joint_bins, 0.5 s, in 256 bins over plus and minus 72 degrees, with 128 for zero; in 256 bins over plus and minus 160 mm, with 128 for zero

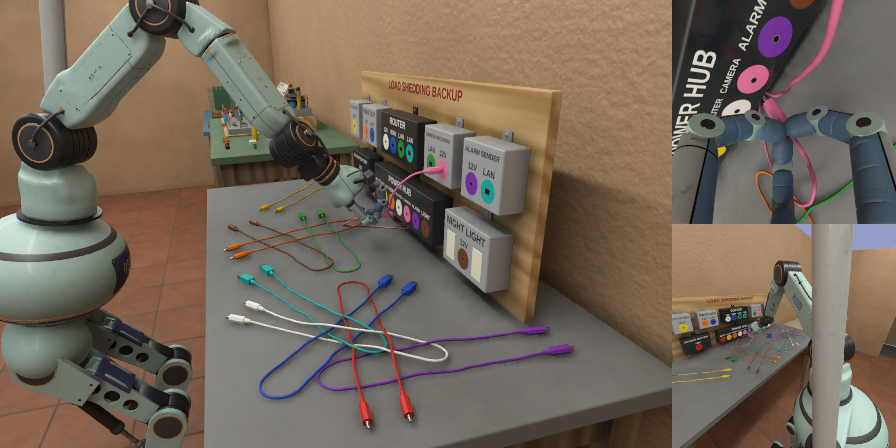R joints 24 35 100 -71 -24 -127, 623 -195 77, 72 5 -69, -69 -4 -72, 2, tips 0 -6 130, 10 4 132, -9 4 133. Torso joints 223. Base. Camera 302 -1107 424, 22 91 -35, 97 -25 -4

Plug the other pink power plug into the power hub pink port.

127 131 124 129 128 127 0 128 128 128 128 128 128 128 128 128 128 128 128 128
